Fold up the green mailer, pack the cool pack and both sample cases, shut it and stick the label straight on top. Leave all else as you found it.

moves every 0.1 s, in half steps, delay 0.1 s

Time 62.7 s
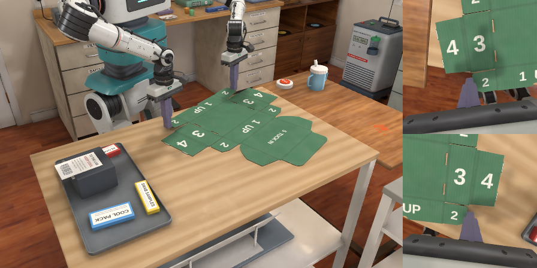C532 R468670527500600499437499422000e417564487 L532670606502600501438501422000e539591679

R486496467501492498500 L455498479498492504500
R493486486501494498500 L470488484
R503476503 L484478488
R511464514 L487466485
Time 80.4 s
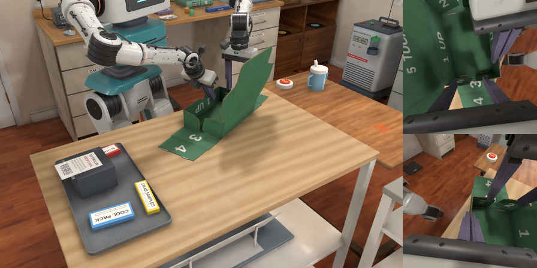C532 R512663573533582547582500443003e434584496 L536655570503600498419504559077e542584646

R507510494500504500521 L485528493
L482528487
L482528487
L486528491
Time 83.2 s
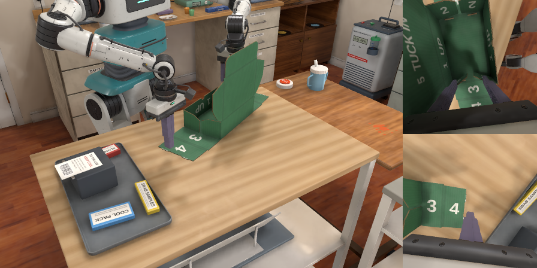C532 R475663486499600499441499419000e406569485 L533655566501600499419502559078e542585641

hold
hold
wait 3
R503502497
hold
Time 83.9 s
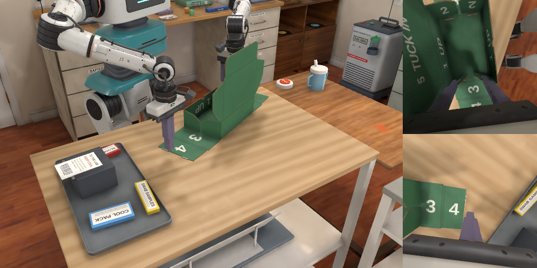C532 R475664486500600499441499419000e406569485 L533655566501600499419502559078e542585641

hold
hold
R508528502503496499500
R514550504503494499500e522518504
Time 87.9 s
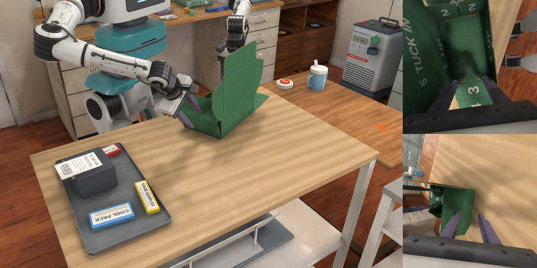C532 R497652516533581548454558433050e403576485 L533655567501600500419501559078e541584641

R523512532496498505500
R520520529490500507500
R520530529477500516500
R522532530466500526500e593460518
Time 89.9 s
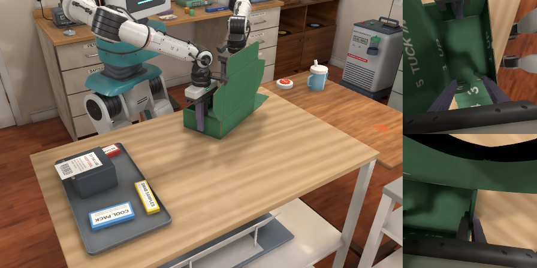C532 R501668523500600500443500418008e439567497 L532656567498600501419498559078e541585641

hold
R503504495497498503500
R503510497490498507500
R502514496482500511500
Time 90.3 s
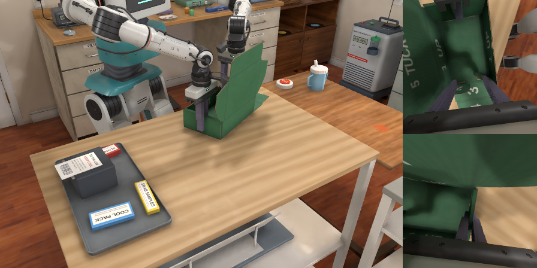C532 R501669523499600499444499417009e440568498 L532656567499600501419499559078e541585641

R500518496475500517500
R498518495468500521500
R498518495468500521500
R500518496477500516500
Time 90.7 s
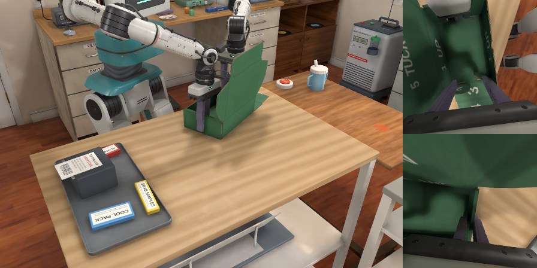C532 R501669522491599487444485419017e447567503 L532655567499600501419499559078e541585641

R501518498483500512509
hold
hold
hold
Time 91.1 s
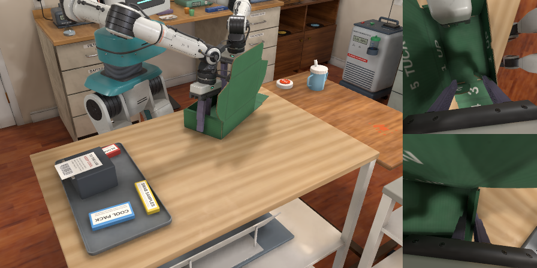C532 R501670522489598484445481419026e448567504 L532656567499600501419499559078e541585641

hold
hold
R502500501497500501500
R502490501507500494500
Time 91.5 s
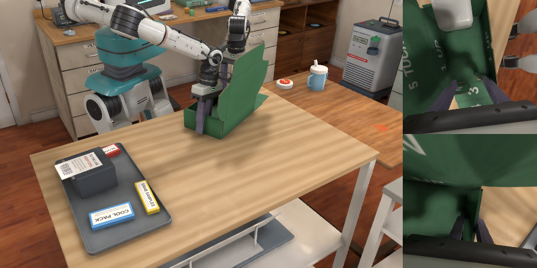C532 R501670522488598483445479419026e450568506 L532656567498600501419498559078e541585641

R502472501517500488500
R504448502520500485500e451466462
R504432502519500487500
R501426498513500491500
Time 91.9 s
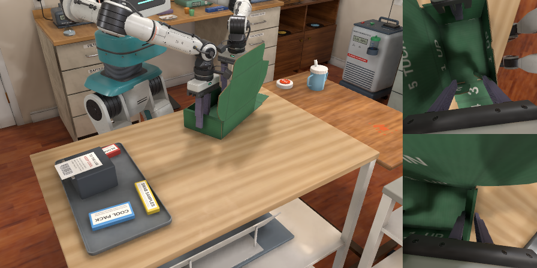C532 R501660523498600496444496417026e440562498 L532656567498600501419498559078e541586641

R499430493509500495500
R492460488
R491496487
R493520490
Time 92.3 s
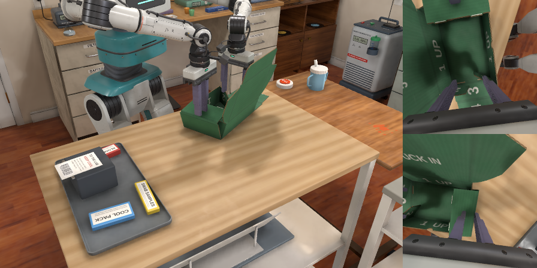C532 R500651521501600501444501417026e434559495 L532656566499600500419499559078e541586641

R496534494
R496542494
R495548491
R493550490
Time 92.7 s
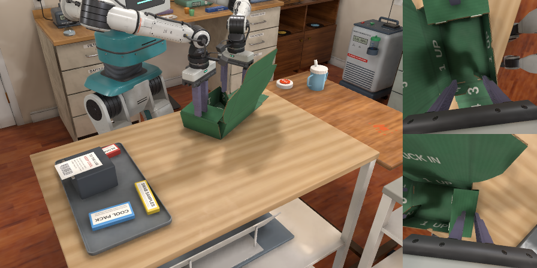C532 R501652521503600502444503417026e433560494 L532655566499600500419500559077e541586641

hold
hold
hold
hold
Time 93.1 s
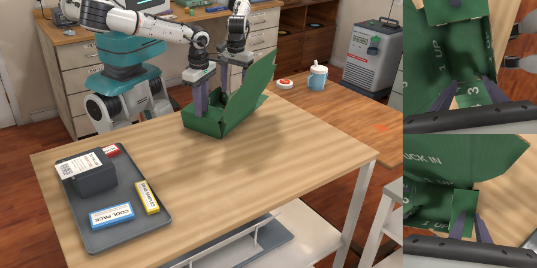C532 R501652522503600503444505417027e433560494 L532655566499600499419500559077e541586641

R493528492493502506524 L497502507501496498500
R496512498e517492510 L495484511501494498535
R498510499 L501472507
R498510499 L508466506
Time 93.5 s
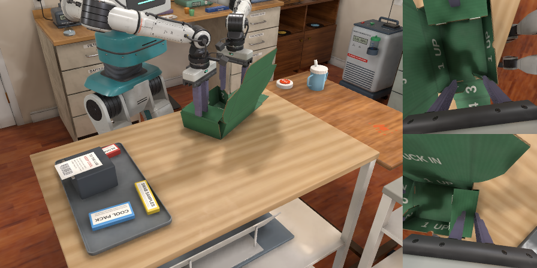C532 R501652522502600502444503417026e434559495 L532652568500600500417500556078e542584642

L509480509
R499510502502500501500 L512496512
R499512502518500490500 L515502516
R499516502535500476500 L513502515
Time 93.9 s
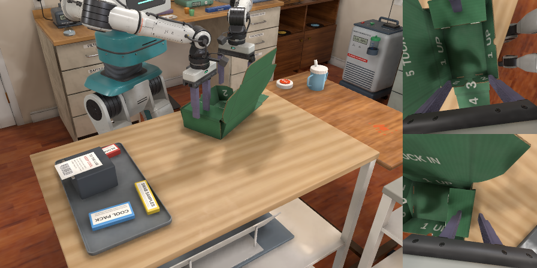C532 R501652522504600507444508418051e431561493 L534649571500600500418500557112e543583646

R499516502542500471500 L507502508
R501516503541500473500 L503502503
R502514505539500474500
R503512503533500476500e443544489
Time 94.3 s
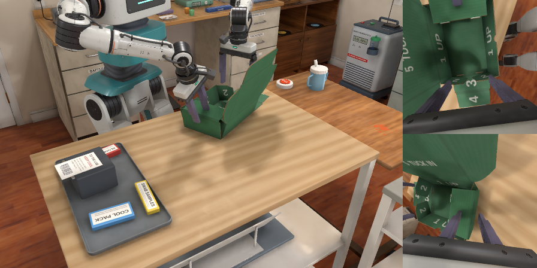C532 R501654523525589537450545426051e413572486 L535649572500600500418500557112e543583647

R502510501520500485500 L500502500
hold
hold
hold
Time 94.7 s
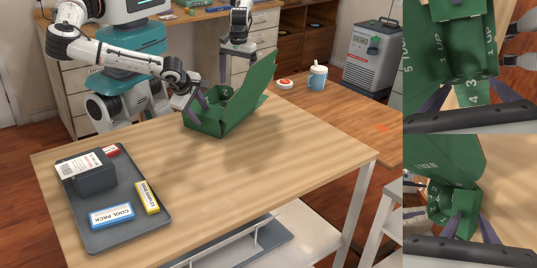C532 R501655523531583546453555431051e409576485 L535650572500600500418500557112e543583647

L504512506
L508524510
L507528510
L503524503500498500486
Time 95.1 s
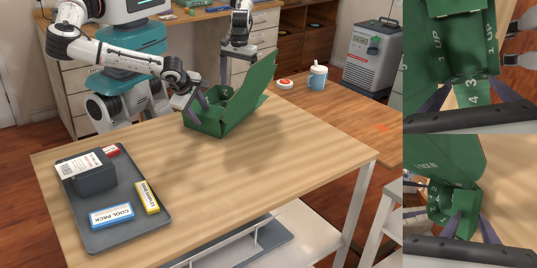C532 R501655523531583545453555431051e409576486 L536653574500600499418501557112e543584649

L502522501
L500522500502500501474
L499524502
L498526504502500501462
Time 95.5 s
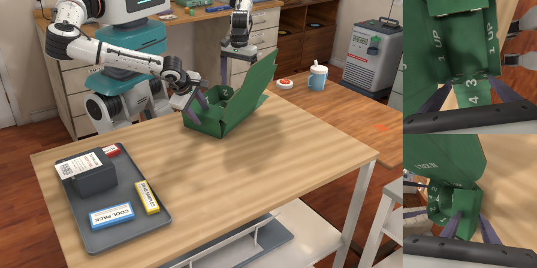C532 R501655523531584545453555431051e409576486 L536654574501600500417501556091e543585649

L498522504
L497516503
L497520503
L496522505
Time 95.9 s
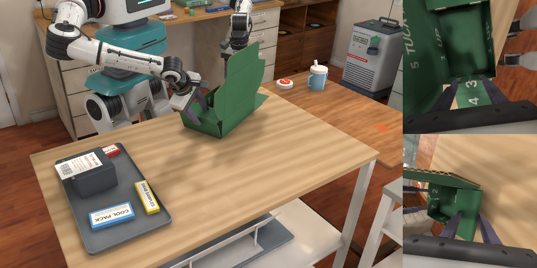C532 R501655523531584545453555431051e409576486 L536655574501600500417501556073e543585649

L496524505
hold
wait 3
R507502508496500505500
R512504517490500508500
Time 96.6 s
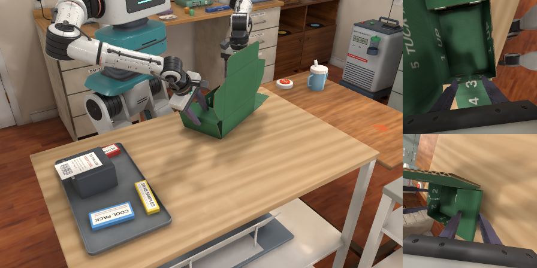C532 R502656524529585543452552429051e411575486 L536655574501600500417501556073e543585649

R515510520481500513500
R513518519474500519497
R510524511474500519500
R505526503474500519500
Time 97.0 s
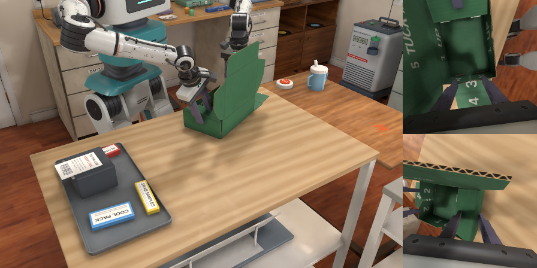C532 R504659527519594528447534422050e423570489 L536655574501600499417501556073e543585649

R503526499474500519500e564480527
R503526499475500517490e563480531
R498534495474500519500
R497540497474500519495
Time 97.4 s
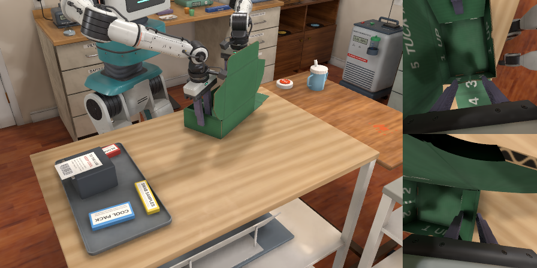C532 R504664526505600507444509418038e437566496 L536655574501600500417501556073e543585649

R494536493480500515497
R496526494490500508466
R496514494499500502500
R498502495506500496500
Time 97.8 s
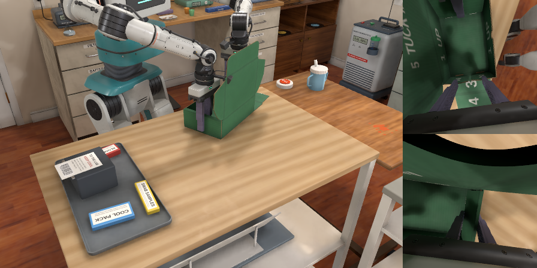C532 R503669525498600498444497418033e443567500 L536655574501600499417501556073e543585649

R497496492
R502494501
R503492499
hold
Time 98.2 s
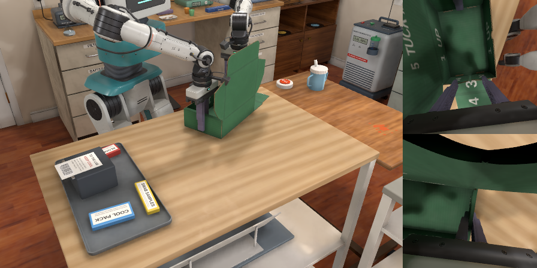C532 R502668524499600499443499418008e441567498 L536655574501600499417501556073e543585649

R503496499
R503496499
hold
hold
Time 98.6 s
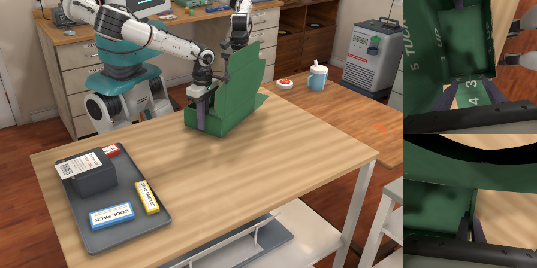C532 R502668524499600499443498418008e441567498 L536655574501600500417501556073e543585649

hold
R503506499498500499500
R503514499494500504500
R501516498484500510500
R499514497475500517500
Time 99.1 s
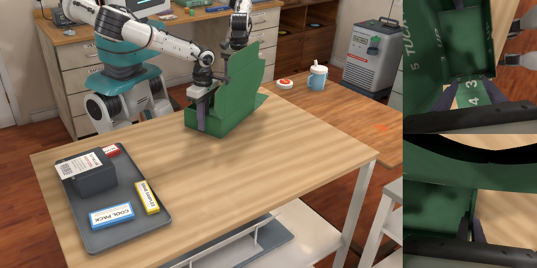C532 R502669523498600498444497417009e442567499 L536655574501600500417501556073e543585649

R497516497468500521500e562496553
R495516496468500521500e565494559
R496512498475500517500e549500547 Le499506502
R497512501481502513510
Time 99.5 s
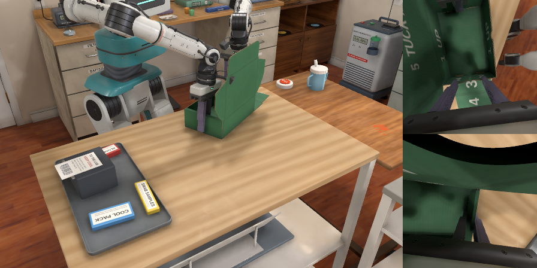C532 R502669522491599487445484418017e448566504 L536655573501600500417501556073e543586648

hold
hold
R497510501487500509500
R498504499494500504497
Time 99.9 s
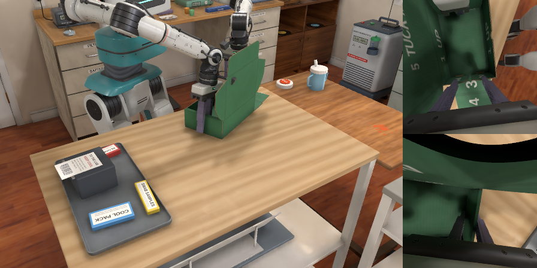C532 R502670523488598482445479419027e451567507 L536655573501600499417501556073e543585649

R499492502506500496500
R501474503518500489500
R501450503520502485496
R502434501517502488500
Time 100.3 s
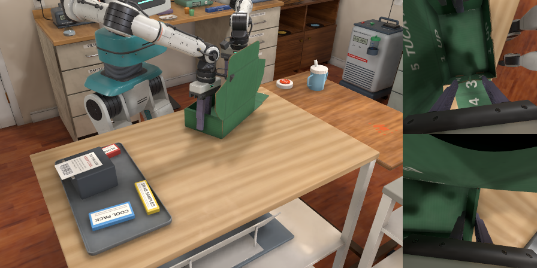C532 R502664524496600493444492418023e443564500 L536655573501600499417501556073e543585649

R501426498514500493503e455464473
R499432493509500495500e465466481
R493462486503500497500e475476488
R491494485e485492493
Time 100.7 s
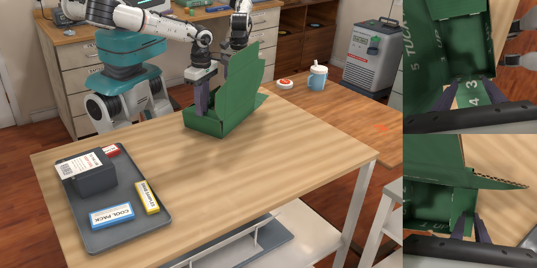C532 R501651522501600500444500417023e435557496 L536655573501600499417501556073e543585649

R493520490e495510496
R500530496e504516500
R501532498
R501530498
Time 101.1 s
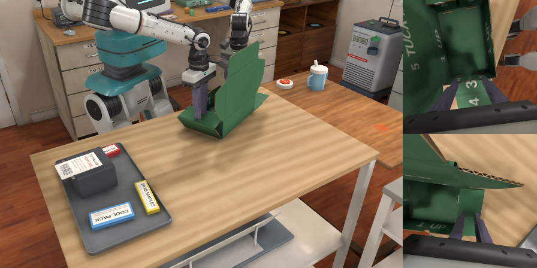C532 R500654521501600500444501417026e435559495 L536655573501600499417501556073e543585648

R501532498
hold
hold
hold
